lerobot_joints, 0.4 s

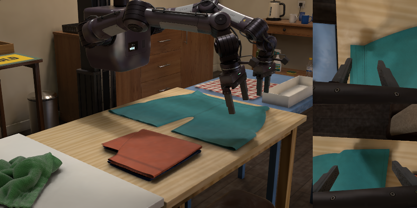R joints 110 15 -127 46 -64 36 128, 706 -191 150, 20 14 -97, 1 -99 -14, 110. L joints 108 9 -136 47 -68 41 122, 656 193 93, 0 0 -100, -14 -99 0, 52. Torso joints 627. Base. Camera 1225 -1475 582, -53 79 -30, 83 55 -1
{"right_j1.pos": 110.2, "right_j2.pos": 15.2, "right_j3.pos": -126.5, "right_j4.pos": 46.2, "right_j5.pos": -63.8, "right_j6.pos": 35.9, "right_j7.pos": 127.8, "right_grip.pos": 100, "left_j1.pos": 107.9, "left_j2.pos": 8.8, "left_j3.pos": -136.0, "left_j4.pos": 47.3, "left_j5.pos": -68.0, "left_j6.pos": 41.4, "left_j7.pos": 121.6, "left_grip.pos": 47, "t1.pos": 626.5, "forward.pos": 0.0, "left.pos": 0.0, "turn_left.pos": 0.0}

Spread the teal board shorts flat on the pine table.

{"right_j1.pos": 111.0, "right_j2.pos": 12.0, "right_j3.pos": -133.3, "right_j4.pos": 45.0, "right_j5.pos": -67.5, "right_j6.pos": 37.2, "right_j7.pos": 132.7, "right_grip.pos": 100, "left_j1.pos": 107.8, "left_j2.pos": 8.9, "left_j3.pos": -135.9, "left_j4.pos": 47.4, "left_j5.pos": -67.9, "left_j6.pos": 41.3, "left_j7.pos": 121.6, "left_grip.pos": 47, "t1.pos": 627.7, "forward.pos": 0.0, "left.pos": 0.0, "turn_left.pos": 0.0}
